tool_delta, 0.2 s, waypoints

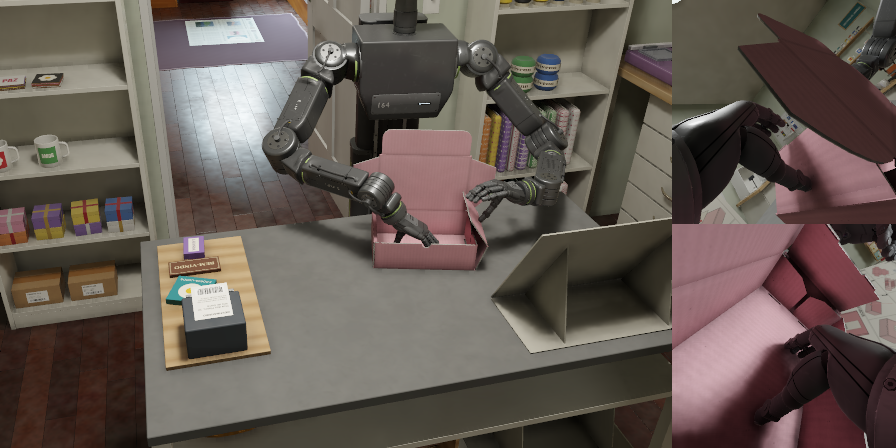R 207 961 1446, 2 100 -1, 100 -2 -6, 81, tips 12 -10 103, 17 89 104, 3 90 105, -10 90 102, -23 86 87. L 353 842 1463, -76 53 -38, 47 85 24, 74, tips 14 3 105, 18 -83 105, 3 -84 105, -10 -84 103, -23 -84 88. Base. Camera 975, 1 52 85, 100 -1 0

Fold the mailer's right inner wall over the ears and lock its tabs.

R500499506503501500500t501500500i500500500m498500501l500502499 L474520463499501500499t501499500i500500500m500500500r500500500l500500500 B500500500
